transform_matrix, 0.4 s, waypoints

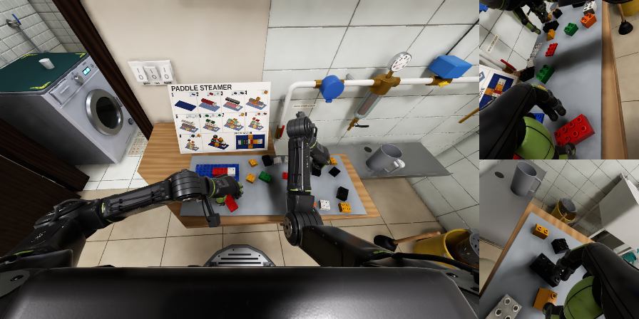R 470 -293 64, 1 0 -100, -15 -99 0, 41, tips 15 19 124, 24 75 125, 6 75 125, -10 40 66, -21 39 59. L 320 37 56, 1 1 -100, -55 83 0, 41, tips 15 -19 124, 24 -75 125, 6 -75 125, -10 -40 66, -21 -39 59. Base. Head 0 54. Camera 96 1 609, 59 0 -81, 0 -100 0
right matrix: 0.989 -0.150 0.005 0.470 -0.150 -0.989 0.004 -0.293 0.005 -0.004 -1.000 0.064; gripper: 0.041; thumb: 0.015 0.019 0.124; index: 0.024 0.075 0.125; middle: 0.006 0.075 0.125; ring: -0.010 0.040 0.066; little: -0.021 0.039 0.059
left matrix: -0.834 -0.552 0.012 0.320 -0.551 0.834 0.008 0.037 -0.015 0.000 -1.000 0.056; gripper: 0.041; thumb: 0.015 -0.019 0.124; index: 0.024 -0.075 0.125; middle: 0.006 -0.075 0.125; ring: -0.010 -0.040 0.066; little: -0.021 -0.039 0.059
base: 0.000 0.000 0.000
head: -0.001 0.941

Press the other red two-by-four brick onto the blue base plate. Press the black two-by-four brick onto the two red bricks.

right matrix: 0.954 -0.299 0.002 0.472 -0.299 -0.954 0.001 -0.339 0.002 -0.002 -1.000 0.057; index: 0.024 0.076 0.125
left matrix: -0.834 -0.551 0.012 0.320 -0.551 0.834 0.008 0.037 -0.015 0.000 -1.000 0.057; ring: -0.010 -0.041 0.066
